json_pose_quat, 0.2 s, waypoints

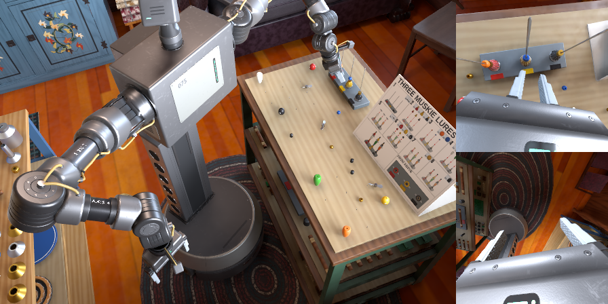R 365 -430 241, 0 0 -100, 0 -100 0, 110. L 311 637 112, 35 26 -90, 60 -80 0, 28. Base. Camera 857 -604 1355, -44 41 -80, 76 64 -9
{"right": {"position": [0.365, -0.430, 0.241], "rotation": [0.000, 1.000, 0.000, 0.000], "gripper": 0.110}, "left": {"position": [0.311, 0.637, 0.112], "rotation": [0.070, -0.925, -0.307, -0.212], "gripper": 0.028}, "base": [0.000, 0.000, 0.000]}

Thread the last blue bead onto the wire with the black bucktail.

{"left": {"position": [0.353, 0.557, 0.089], "rotation": [0.061, -0.939, -0.264, -0.212]}}
